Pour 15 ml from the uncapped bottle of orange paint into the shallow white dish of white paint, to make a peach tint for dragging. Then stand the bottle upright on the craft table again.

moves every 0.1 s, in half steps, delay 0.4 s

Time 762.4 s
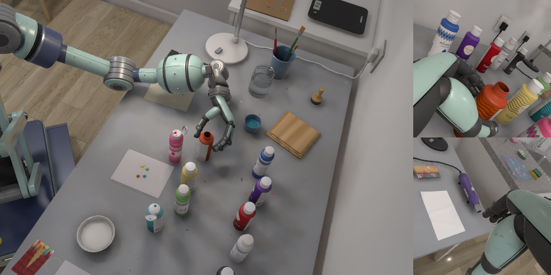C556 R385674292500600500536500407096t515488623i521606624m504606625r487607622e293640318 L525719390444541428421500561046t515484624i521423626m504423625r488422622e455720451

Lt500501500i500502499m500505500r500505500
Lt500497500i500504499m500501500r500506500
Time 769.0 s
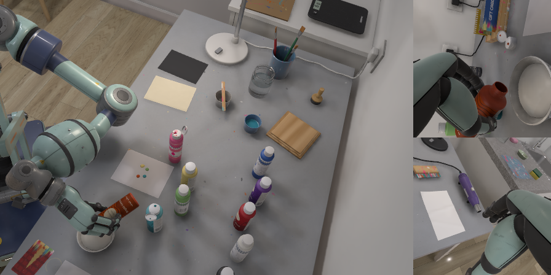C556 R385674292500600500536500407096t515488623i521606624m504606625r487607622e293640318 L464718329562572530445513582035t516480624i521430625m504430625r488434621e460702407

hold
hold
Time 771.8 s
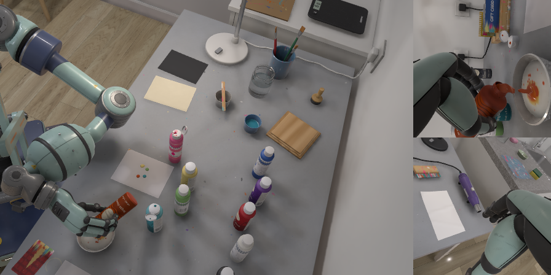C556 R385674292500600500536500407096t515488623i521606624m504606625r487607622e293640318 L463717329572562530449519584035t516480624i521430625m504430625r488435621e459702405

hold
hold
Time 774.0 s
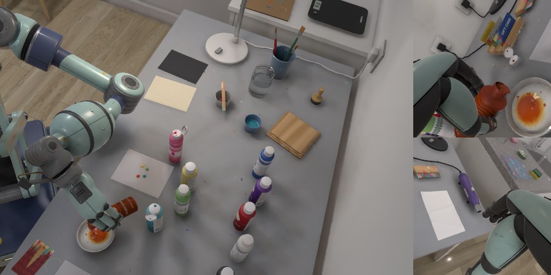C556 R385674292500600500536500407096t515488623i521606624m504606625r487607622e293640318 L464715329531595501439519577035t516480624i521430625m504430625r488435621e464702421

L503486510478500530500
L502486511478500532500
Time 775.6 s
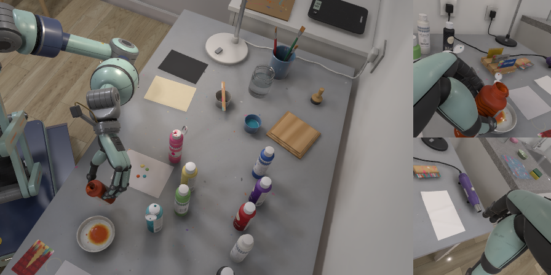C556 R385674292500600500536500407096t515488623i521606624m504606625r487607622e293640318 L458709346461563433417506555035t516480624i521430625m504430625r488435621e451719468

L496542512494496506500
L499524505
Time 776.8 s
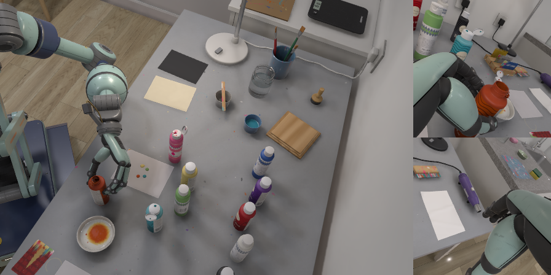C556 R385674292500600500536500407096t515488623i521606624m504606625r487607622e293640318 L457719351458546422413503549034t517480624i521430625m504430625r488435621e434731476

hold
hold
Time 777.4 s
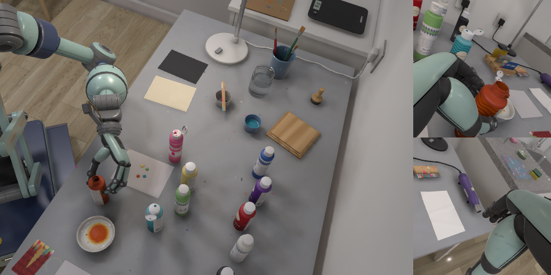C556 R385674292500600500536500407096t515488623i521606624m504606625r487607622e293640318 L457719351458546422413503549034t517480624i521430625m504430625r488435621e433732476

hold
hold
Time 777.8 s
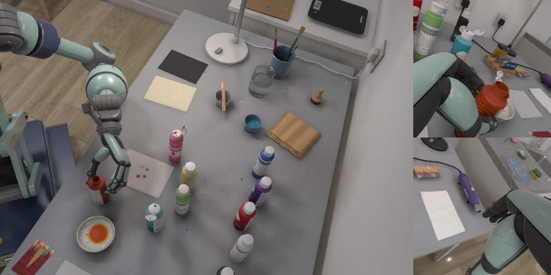C556 R385674292500600500536500407096t515488623i521606624m504606625r487607622e293640318 L457719351458546422413503549034t516480624i521430625m504430625r488435621e433732476

hold
hold
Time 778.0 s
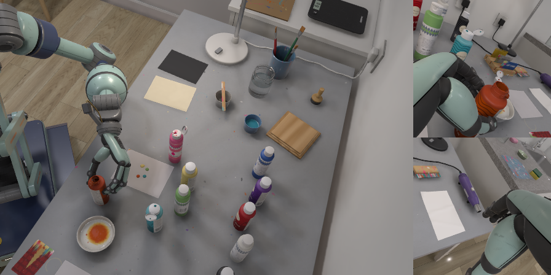C556 R385674292500600500536500407096t515488623i521606624m504606625r487607622e293640318 L457719351458546422413503549034t516480624i521430625m504430625r488435621e433732476

Lt499484497i499511498m500504499
Lt499493499i500505499m500502499r500501500
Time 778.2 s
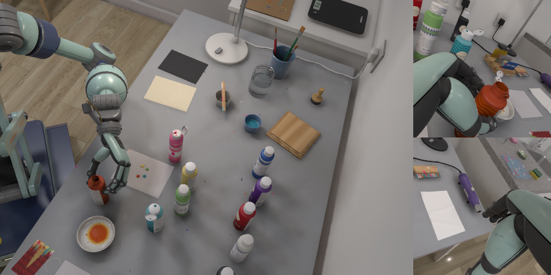C556 R385674292500600500536500407096t515488623i521606624m504606625r487607622e293640318 L457719351458546422413503549034t516480624i521431625m504430625r488435621e434732476

Lt500501500i501500500m500500499r500499500
Li500499500m500499500
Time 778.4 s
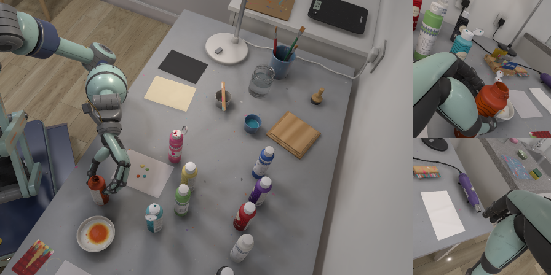C556 R385674292500600500536500407096t515488623i521606624m504606625r487607622e293640318 L457719351458546422413503549034t516480624i521431625m504430625r488435621e434732476

Lm500499500r500499500
Lt499500500i500499500m500499501r500498500
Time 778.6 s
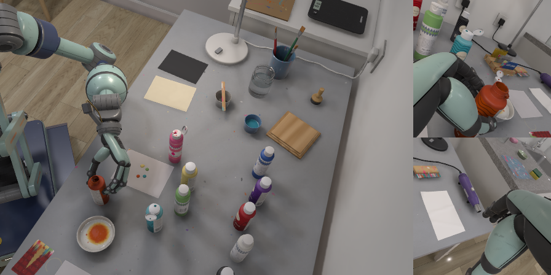C556 R385674292500600500536500407096t515488623i521606624m504606625r487607622e293640318 L457719351458546422413503549035t516480624i521430626m504430625r488435621e434732476

Lt500501500i500498500m500498500r500497500
Lt500505500i500493500m500494500r500493500
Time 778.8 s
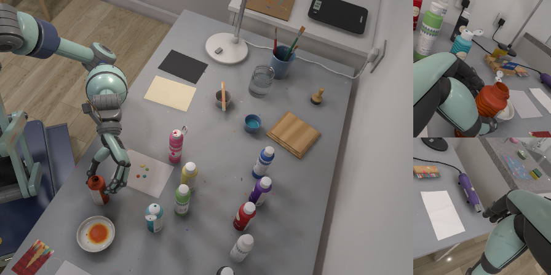C556 R385674292500600500536500407096t515488623i521606624m504606625r487607622e293640318 L457719351458546422413503549038t516482624i521429626m504429625r488434621e434732476

Lt499508500i500490500m500491500r500487500
Lt499510500i500489500m500489500r500485500
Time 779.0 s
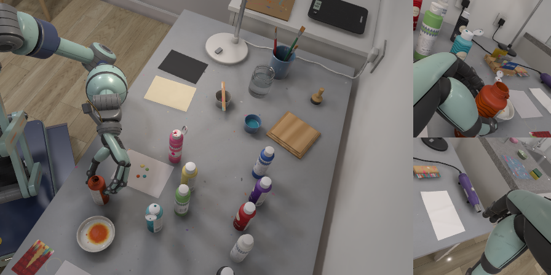C556 R385674292500600500536500407096t515488623i521606624m504606625r487607622e293640318 L457719351458546422413503549038t516482624i521428626m504428625r488433621e434732476

Lt499510500i500489500m500489500r500485500
Lt500511500i500490500m500489500r500487500
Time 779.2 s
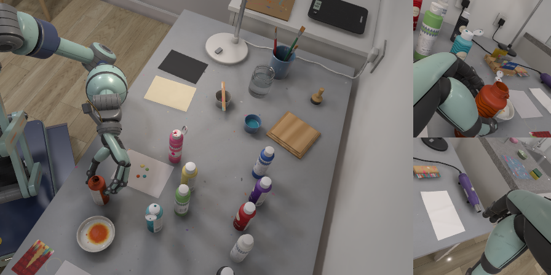C556 R385674292500600500536500407096t515488623i521606624m504606625r487607622e293640318 L457719351458546422413503549042t516483624i521426626m504426625r488430621e434732476

Lt500509500i500491500m500490500r500489500
hold
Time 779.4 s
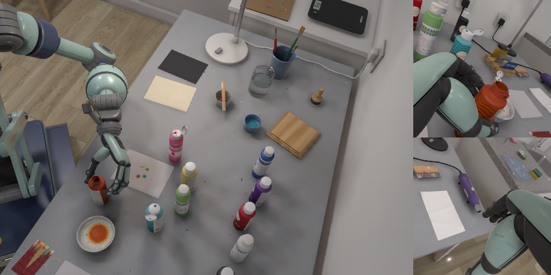C556 R385674292500600500536500407096t515488623i521606624m504606625r487607622e293640318 L457719351458546422413503549055t515489625i521419626m504419626r488421621e434732476

Lt500502500
hold
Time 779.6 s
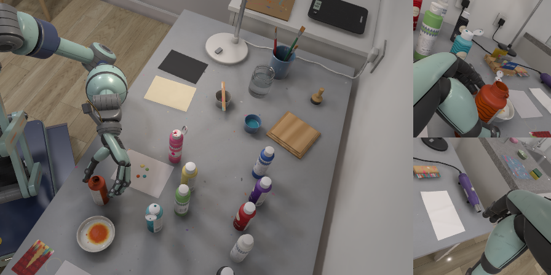C556 R385674292500600500536500407096t515488623i521606624m504606625r487607622e293640318 L457719351458546422413503549068t515496625i521412626m504412626r487412621e434732476

hold
hold
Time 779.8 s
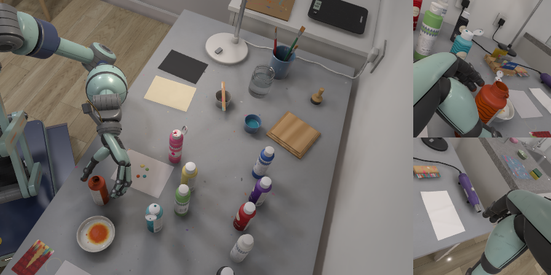C556 R385674292500600500536500407096t515488623i521606624m504606625r487607622e293640318 L457719351458546422413503549079t515501625i521407626m504407626r487406621e434732476

hold
L502498508
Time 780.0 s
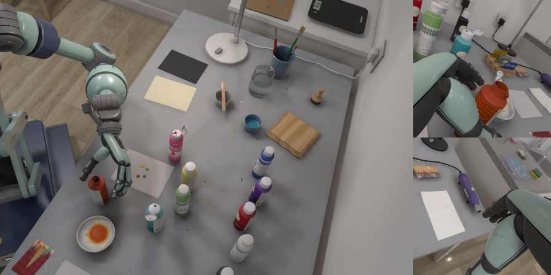C556 R385674292500600500536500407096t515488623i521606624m504606625r487607622e293640318 L457719351458546422413503549080t515501625i521406626m504406626r487405621e434732476

L507496515
L512488528
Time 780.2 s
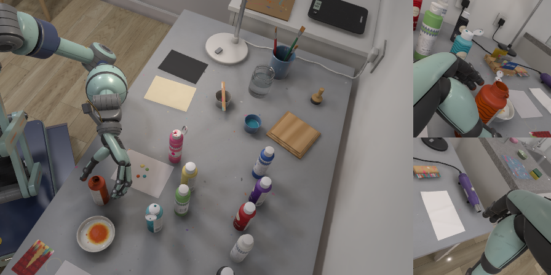C556 R385674292500600500536500407096t515488623i521606624m504606625r487607622e293640318 L457719351458546422413503549080t515501625i521406626m504406626r487405621e434732476

L520474541
L527458552
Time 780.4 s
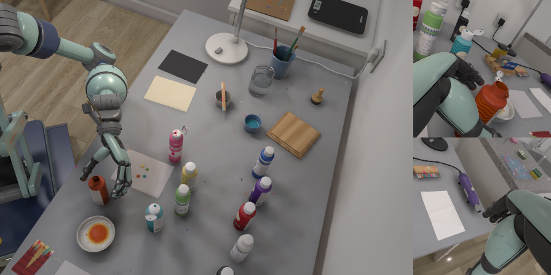C556 R385674292500600500536500407096t515488623i521606624m504606625r487607622e293640318 L457719351458546422413503549080t515501625i521406626m504406626r487405621e434731476

L528448558
L526442554500502500500
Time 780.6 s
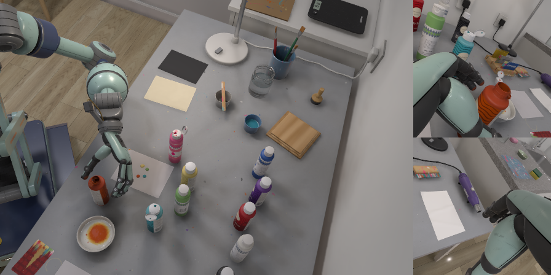C556 R385674292500600500536500407096t515488623i521606624m504606625r487607622e293640318 L458718354458546422413503549080t515501625i521406626m504406626r487405621e433730478

L523442545
L517452532
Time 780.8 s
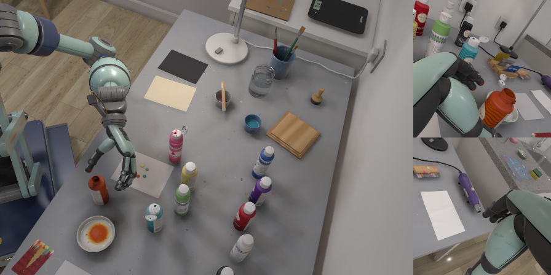C556 R385674292500600500536500407096t515488623i521606624m504606625r487607622e293640318 L461714359458546422413503549080t515501625i521406626m504406626r487405621e434727482

L511466522
L505482511
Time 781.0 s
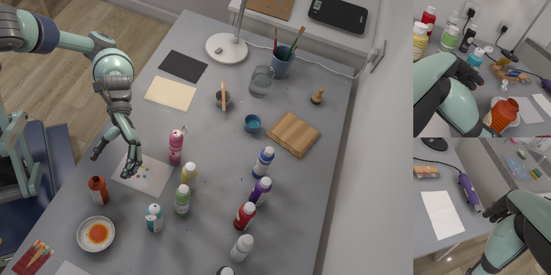C556 R385674292500600500536500407096t515488623i521606624m504606625r487607622e293640318 L464708365458546422413503549080t515501625i521406626m504406626r487405621e434724485

L501492506
hold
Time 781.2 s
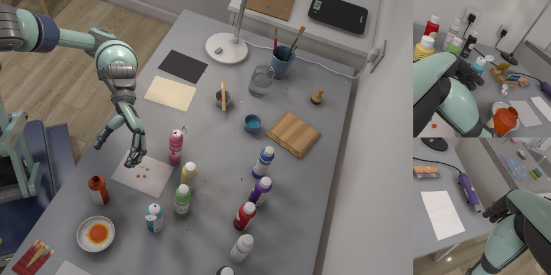C556 R385674292500600500536500407096t515488623i521606624m504606625r487607622e293640318 L466702368457546422413503550080t515501625i521406626m504406626r487405621e435723486

hold
hold
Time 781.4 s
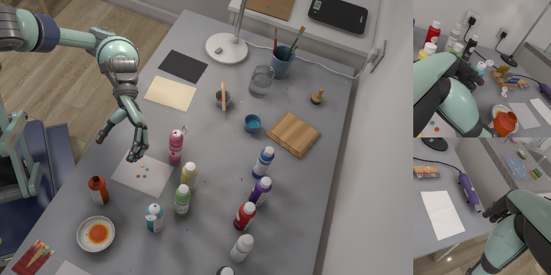C556 R385674292500600500536500407096t515488623i521606624m504606625r487607622e293640318 L467700369457546422413503550080t515501625i521406626m504406626r487405621e436722486

hold
hold
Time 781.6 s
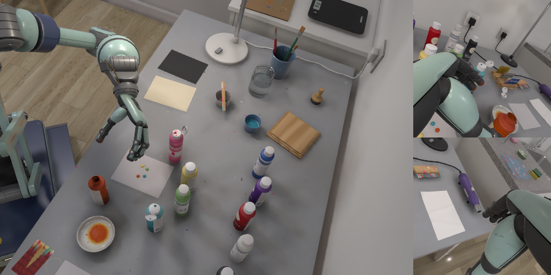C556 R385674292500600500536500407096t515488623i521606624m504606625r487607622e293640318 L467700370457546422413503550080t515501625i521406626m504406626r487405621e436722486

hold
hold
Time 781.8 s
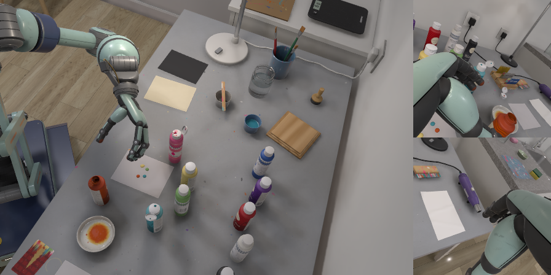C556 R385674292500600500536500407096t515488623i521606624m504606625r487607622e293640318 L467700370457546422413503550080t515501625i521406626m504406626r487405621e436722486

hold
hold
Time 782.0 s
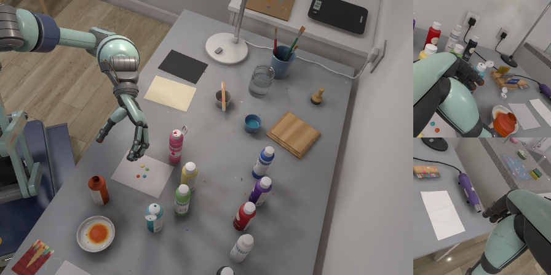C556 R385674292500600500536500407096t515488623i521606624m504606625r487607622e293640318 L467700370457546422413503550080t515501625i521406626m504406626r487405621e436722486

hold
hold
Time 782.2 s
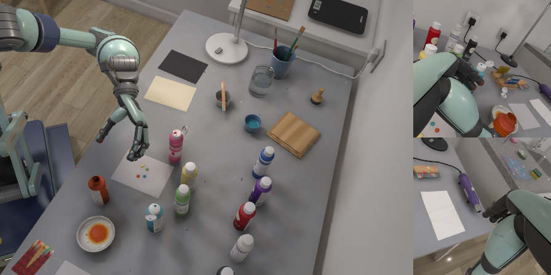C556 R385674292500600500536500407096t515488623i521606624m504606625r487607622e293640318 L467700369457546422413503550080t515501625i521406626m504406626r487405621e436722486

hold
hold
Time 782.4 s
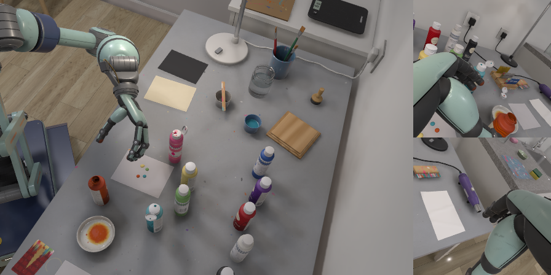C556 R385674292500600500536500407096t515488623i521606624m504606625r487607622e293640318 L467700369457546422413503550080t515501625i521406626m504406626r487405621e436722486

hold
hold
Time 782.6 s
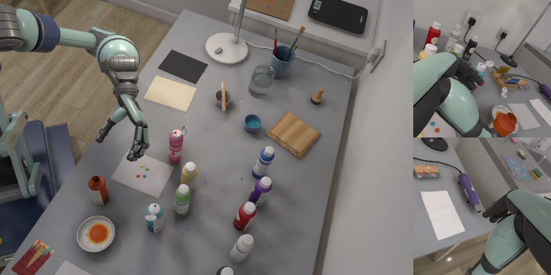C556 R385674292500600500536500407096t515488623i521606624m504606625r487607622e293640318 L467700369457546422413503550080t515501625i521406626m504406626r487405621e436722486

hold
hold
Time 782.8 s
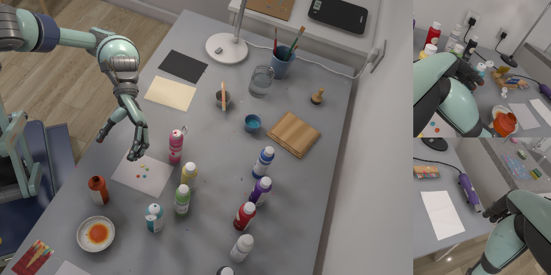C556 R385674292500600500536500407096t515488623i521606624m504606625r487607622e293640318 L467700369457546422413503550080t515501625i521406626m504406626r487405621e436722486

hold
hold
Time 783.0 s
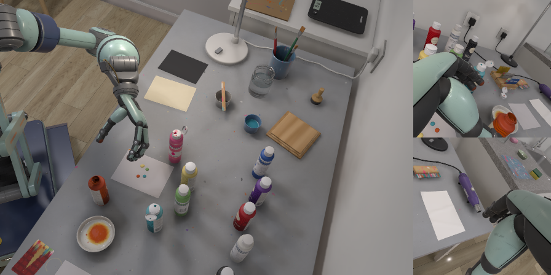C556 R385674292500600500536500407096t515488623i521606624m504606625r487607622e293640318 L467700369457546422413503550080t515501625i521406626m504406626r487405621e436722486

done
